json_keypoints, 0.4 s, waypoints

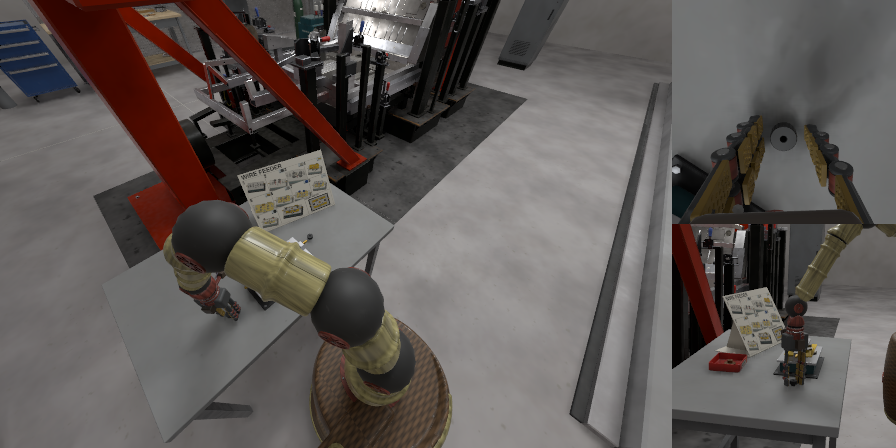R 527 251 25, -1 1 -100, 70 71 0, 45. Base. Camera 35 144 923, 47 -42 -77, -66 -75 1
{"arm": {"points": [527.5, 250.8, 144.9, 503.8, 228.2, 25.0, 549.8, 274.8, 24.9]}, "base": [0.0, 0.0, 0.000]}

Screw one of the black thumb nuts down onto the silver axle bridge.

{"arm": {"points": [527.1, 250.6, 145.1, 513.1, 237.7, 25.1, 540.1, 265.1, 25.2]}}
